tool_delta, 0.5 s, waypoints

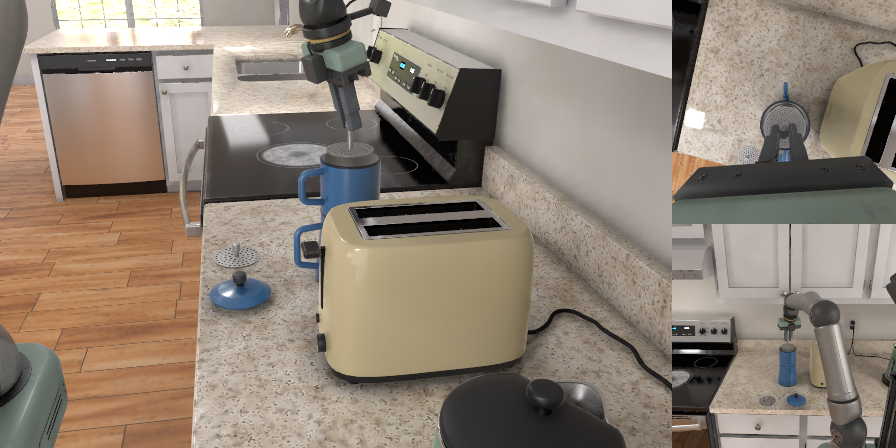R 21 241 948, 24 96 14, 49 0 -87, 13. Base. Camera 507, 0 40 92, 100 0 0

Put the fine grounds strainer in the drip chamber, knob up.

R486500548500500499495 B500500500
